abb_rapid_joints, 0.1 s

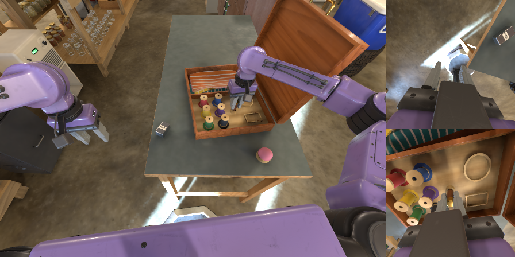R joints 91 50 86 94 -56 -105 76, 540 -241 71, 0 0 -100, 2 -100 0, 17. L joints 156 61 33 128 -38 -93 79, 389 255 162, 0 0 -100, 2 -100 0, 46. Torso joints 681. Base. Camera 119 -8 583, 53 -6 -84, -12 -99 0
T_ROB_R: MoveAbsJ [91.0,50.2,86.1,93.9,-56.4,-105.1,75.9], vmax, fine, tool0;
T_ROB_R: g_MoveTo 17.2;
T_ROB_L: MoveAbsJ [155.6,60.7,33.2,128.3,-37.6,-93.3,79.2], vmax, fine, tool0;
T_ROB_L: g_MoveTo 46.0;
Set_torso [680.6];
Set_base [0.0,0.0,0.0];

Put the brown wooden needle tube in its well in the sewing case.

T_ROB_R: MoveAbsJ [90.4,50.2,86.0,93.9,-57.3,-104.2,75.5], vmax, fine, tool0;
T_ROB_R: g_MoveTo 12.4;
Set_base [0.2,0.0,0.0];
